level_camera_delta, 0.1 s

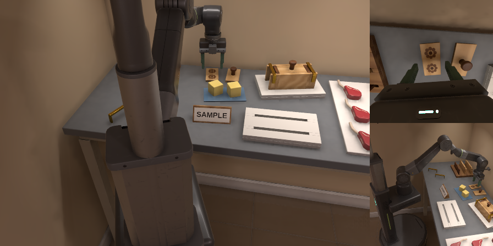R 94 652 1210, 0 100 0, 100 0 -7, 70. Base. Camera 704, -3 63 78, 100 4 0

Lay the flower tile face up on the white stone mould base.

R500526500500500500500 B500500500
